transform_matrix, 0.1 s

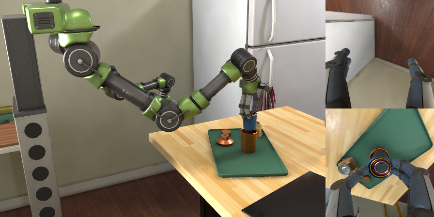R 699 -353 1086, 0 -1 -100, -86 -50 1, 49, tips 0 -33 145, 12 32 146, -12 33 146. L 688 443 830, 45 16 -88, -89 4 -45, 126, tips 0 75 145, 12 -74 147, -12 -74 147. Base. Camera -115 -1489 1588, 34 88 -33, 93 -38 -4
right matrix: 0.503 -0.864 -0.002 0.699 -0.864 -0.503 -0.012 -0.353 0.009 0.008 -1.000 1.086; gripper: 0.049; thumb: 0.000 -0.033 0.145; index: 0.012 0.032 0.146; middle: -0.012 0.033 0.146
left matrix: 0.039 -0.893 0.448 0.688 -0.986 0.039 0.164 0.443 -0.164 -0.448 -0.879 0.830; gripper: 0.126; thumb: 0.000 0.075 0.145; index: 0.012 -0.074 0.147; middle: -0.012 -0.074 0.147
base: 0.000 0.000 0.000

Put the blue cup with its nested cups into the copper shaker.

right matrix: 0.503 -0.864 -0.002 0.700 -0.864 -0.503 -0.009 -0.350 0.007 0.007 -1.000 1.084; gripper: 0.034; thumb: 0.000 -0.022 0.142; index: 0.012 0.024 0.145; middle: -0.012 0.024 0.145
left matrix: 0.039 -0.893 0.448 0.688 -0.986 0.039 0.163 0.442 -0.163 -0.448 -0.879 0.830
